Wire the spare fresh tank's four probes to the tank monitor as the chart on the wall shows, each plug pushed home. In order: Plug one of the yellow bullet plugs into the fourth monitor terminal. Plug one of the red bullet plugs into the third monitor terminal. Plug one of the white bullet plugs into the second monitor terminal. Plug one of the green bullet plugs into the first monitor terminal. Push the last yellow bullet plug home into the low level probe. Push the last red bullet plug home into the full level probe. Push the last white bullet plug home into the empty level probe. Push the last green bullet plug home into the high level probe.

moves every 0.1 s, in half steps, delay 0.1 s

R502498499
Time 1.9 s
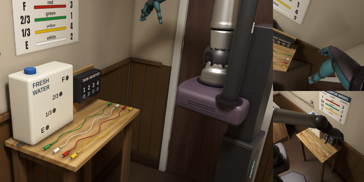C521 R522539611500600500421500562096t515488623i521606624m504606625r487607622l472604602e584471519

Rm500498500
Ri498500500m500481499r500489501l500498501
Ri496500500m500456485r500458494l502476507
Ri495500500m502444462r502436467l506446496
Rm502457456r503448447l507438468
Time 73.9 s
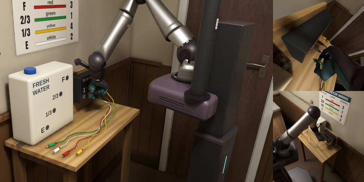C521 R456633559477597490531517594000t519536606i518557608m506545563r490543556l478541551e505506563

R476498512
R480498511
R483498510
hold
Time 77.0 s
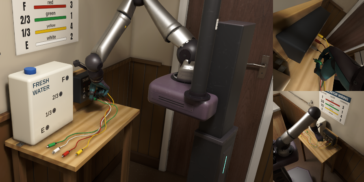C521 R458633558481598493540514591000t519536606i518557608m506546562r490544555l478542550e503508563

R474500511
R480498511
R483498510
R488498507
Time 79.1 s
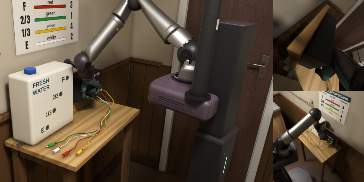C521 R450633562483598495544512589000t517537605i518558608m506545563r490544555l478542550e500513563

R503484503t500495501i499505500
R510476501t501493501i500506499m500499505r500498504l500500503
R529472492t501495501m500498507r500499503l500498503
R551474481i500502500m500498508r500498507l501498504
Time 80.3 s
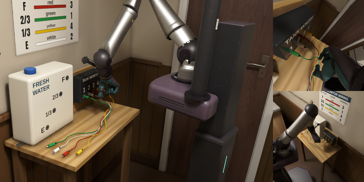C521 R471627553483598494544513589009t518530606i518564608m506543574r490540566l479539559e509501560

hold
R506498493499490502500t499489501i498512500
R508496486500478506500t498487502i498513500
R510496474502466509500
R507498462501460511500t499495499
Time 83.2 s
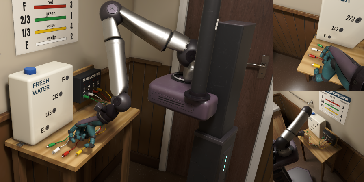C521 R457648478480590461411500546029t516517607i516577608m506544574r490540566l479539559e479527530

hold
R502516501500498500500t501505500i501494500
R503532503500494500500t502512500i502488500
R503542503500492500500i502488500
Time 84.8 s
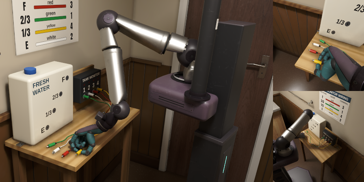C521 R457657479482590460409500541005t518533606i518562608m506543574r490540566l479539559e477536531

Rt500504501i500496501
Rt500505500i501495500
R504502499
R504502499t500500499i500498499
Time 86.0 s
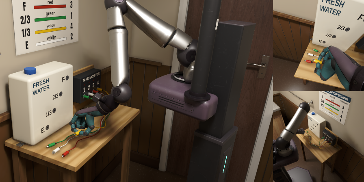C521 R455633482474592471419495558000t518537605i518558607m506544568r490540561l479539555e486512526

R493406525517546505500t503520487i505480487m500500497r500501497l500500498
R490416526517546505500t503522484i505478484m500500497l500501498
R488426528518546503500t504525481i506476481r500501498l500501498
R487438530518546503500m500501498
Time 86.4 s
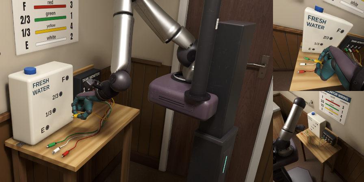C521 R453619487465593488437486577000t518537605i518558607m506544564r490541558l479540552e493502522

R487450530515546504500r499501499l500501499
R485464531515546504500m500501499
R485478531517546505500t503523483i505477483r500501499l500501499
R482492532517546505500r500501499
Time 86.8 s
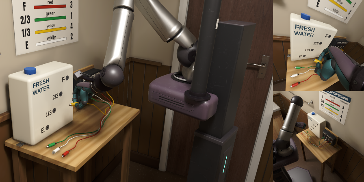C521 R450611493463592507460477589000t518537605i518558607m506545563r490542557l478541551e494501518

R483506531517546505500t503520486i505480486m500501499l500501499
R482518532517546505500t502516490i503483490m500501498r500501498l500501499
R483528531517546505500t501511493i502487493l500501499
R481538530517546505500i502488493r500501499
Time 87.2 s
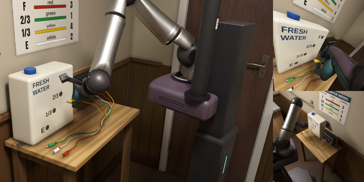C521 R447614499465590526486467593000t518537606i521558608m506546561r490543555l478543550e489509513

R480546527515546504500m500500501
R480550526517546505500
R481552524517546505500t503512493i502489494r500500501l501499501
R479550521517546505500e469590462
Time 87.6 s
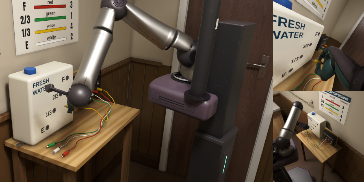C521 R444621504471586542510459591001t517536606i518558607m506546562r490543555l478543550e483519508

R480546519515544504500e479582450
R481536515513540504500e489568445
R485524510512532503500e496552449
R493512504508520502500t502513493i502488494e499534466
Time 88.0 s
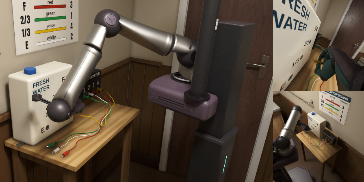C521 R440628508482581556533451581001t517536605i518557607m506546562r490543556l478542551e479533501

R498504501t502512493i502489494
hold
hold
R488500507498504499500
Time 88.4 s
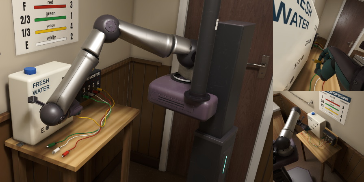C521 R439630508485579559538450577001t517536606i518557607m506546562r490543556l478542551e479537497

R476504512498506499500
R466506517496510499500
R464506517499508498500
R469502514498506499500
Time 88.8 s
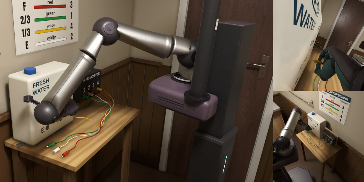C521 R434631510489580558541451576001t517536606i518557607m506546562r490543556l478542551e478541498

R476500512
R480498511
R483498510500500500500
R488498507
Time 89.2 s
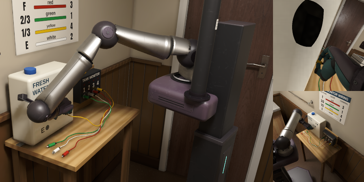C521 R430631512490581558542451576001t517536605i518557607m506546562r490543556l478542551e477543499

Rt503514492i502488493
Rt504516490i503485491
Rt504519488i503483489
Rt505521486i502480486
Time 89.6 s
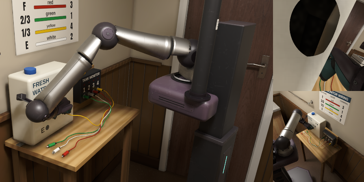C521 R429631512490581558542450576000t517536605i520558607m506546562r490543556l478542551e477544499

Rt505524483i504478484
Rt506526481i506477483
hold
R493498504
R486498506
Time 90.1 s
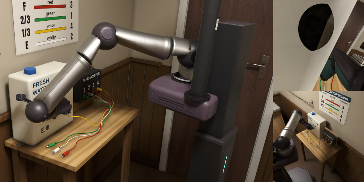C521 R429631512490581558542450576000t517537605i518558607m506546562r490543556l478542551e477544499

R481498509
R479498509
hold
Rt506524482i506475481
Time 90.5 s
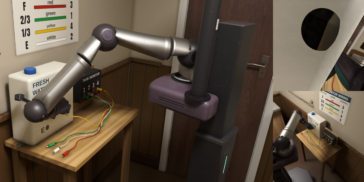C521 R428631513490581558542450576000t515538605i518558607m506546562r490543556l478542551e477546499

hold
hold
hold
R495498503t505517490i504482489
R499498502t501504498i501495498
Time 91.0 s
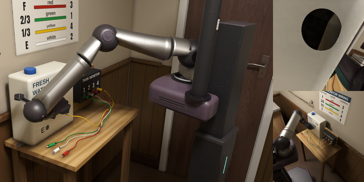C521 R427631513490581558542450576000t514538604i518558607m506546562r490543556l478542551e477546499

R500496500t500498500i500501500
R499494498t500496500i500503500
R498484493t501494500i500505499m500500501r500500501l500500501
R507476483t502493501i499504499m500499505r500498504l500498504
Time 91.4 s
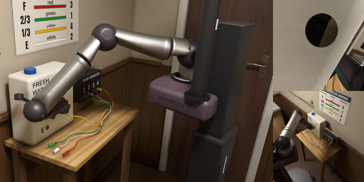C521 R427631513490581558542450576004t514535605i518561608m506546562r490543556l478542551e477545499

R529472471t502496501i499503500m500499506r500499504l500499503e512470474
R557476462t502498501m500498508r500498507l501498505e517458463
R577484457i500500501m500499507l500500503e521452464
R582488459r500500504l500500503e520458466
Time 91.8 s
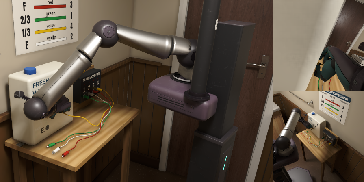C521 R430627509489581558542451576010t516530606i518565607m506544568r490541560l478540554e478540496

R560492473t501500501r500500502l500500502e515472475
R533496487m500500502r500500502
Rl500500501
Rl500500501
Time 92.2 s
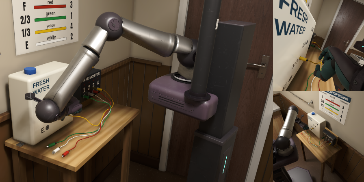C521 R441626503489581558542451576009t517530607i518565608m506543574r490540565l478540558e481534491

hold
Rt499494500i499505500l501499501
R507496498496490499500t498487500i499512499l501499501
R512496495492478498500
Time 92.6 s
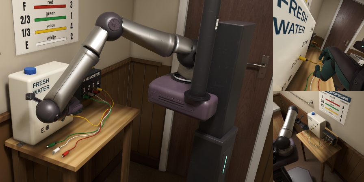C521 R441626503489581558541451577017t517524607i517569608m506543574r490540566l479539559e481534491

R515496490488466499500
R516498488486460498500i499503500
R513500483484458498500t500499500
R514504479484458498500
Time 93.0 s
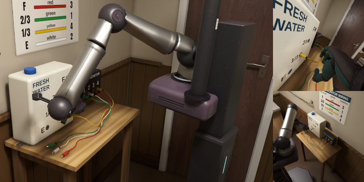C521 R443626501479585548523456587028t516517607i516577607m506543574r490540566l479539559e484525493

R513508477484456498500
R512510474484456498500
R510512472484456498500
R509514469484456498500
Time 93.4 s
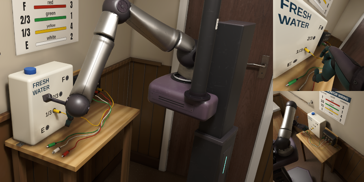C521 R444628496470589533498465594029t516517607i516577607m506543574r490540566l479539559e487518494

R509518469484456498500
R507520469484456498500
R507522469484456498500
R505522468484458498500
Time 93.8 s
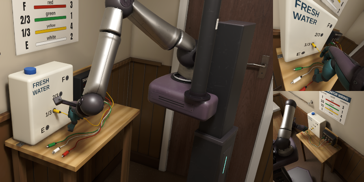C521 R445631490465592516473474593029t516517607i516577607m506543574r490540566l479539559e489515495

R505524468484458498500
R503524468484456498500
R502526470484456498500
R504526472484456498500
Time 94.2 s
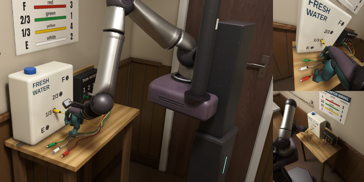C521 R445636483464593498450483585029t516517607i516577607m506543574r490540566l479539559e489513496

R503528474484456498500
R503528474484456498500
R502528478484456498500
R501528482484456498500
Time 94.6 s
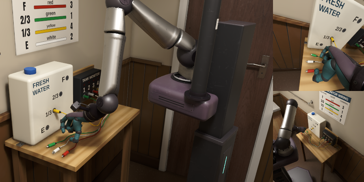C521 R445641478469593481429491570029t516517607i516577607m506543574r490540566l479539559e488514500

R502528484484456498500
R503526488484458498500
R503524490484460498500
R502520494486466498500
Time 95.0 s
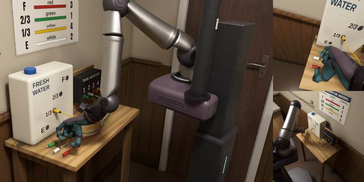C521 R445645475476591467415497553029t516517607i516577607m506543574r490540566l479539559e485516505

R503514497492476498500
R502506499496488499500
hold
R502498501
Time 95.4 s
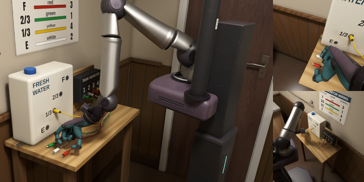C521 R446648474482590460409500541029t516517607i516577607m506543574r490540566l479539559e483519512

hold
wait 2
R502516501499498502500t502512499i502488500
R501532502499494502500
R501542502499492502500i501488500
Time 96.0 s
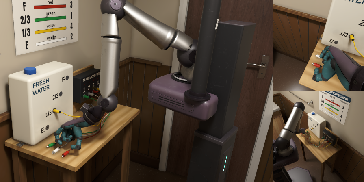C521 R446650475482590460408500540016t517525606i517569608m506543574r490540566l479539559e481522513

R499538502t500505500i500495500
R502528501500496500500i500496500
R502520501t500503500
R502512501t500501498i501492497m500500499r500500499l500500499
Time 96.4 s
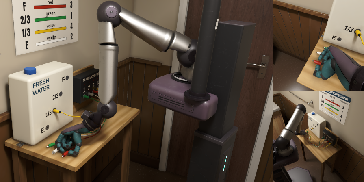C521 R445656475484590459407500537008t517530606i518563608m506543574r490540566l479539559e479527514

Rt501500500i500499500m500501500r499500500l500500501
Rt501505498i501494497m500500499l500500499
R502500501t500501501i499503501m500500501r500500501l500500501
hold
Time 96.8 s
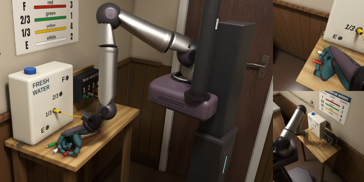C521 R445657475484590459407500537003t518533605i518559606m506543574r490540566l479539559e479528514

Ri499504502
hold
Rt500498501
hold
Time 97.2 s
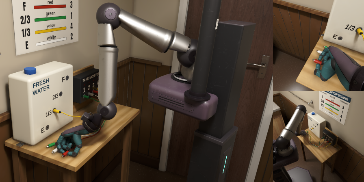C521 R445657475484590459407500537005t518533606i518561607m506543575r490540566l479539560e479528514

Rt500504501i501496501
hold
R504500501i501495500
Rt500499499i500499499
